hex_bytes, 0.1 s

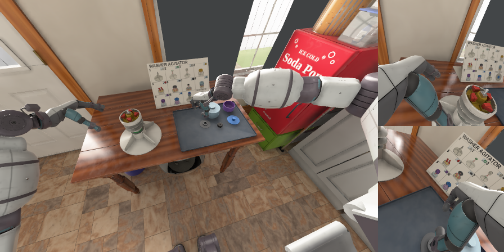R 62 541 539, 1 100 -1, -62 1 78, 27, tips 24 26 133, 25 91 135, 9 55 93. L -432 444 410, 67 71 21, 31 0 -95, 119, tips 21 14 152, 30 -130 154, 6 -130 154. Base. Head -17 51. Camera 1403, 0 78 63, 100 0 0

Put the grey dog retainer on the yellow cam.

7347A289180C8087B5C6E800800800800800800800800800800800800800800800000800800800800800800800800800800800800800800
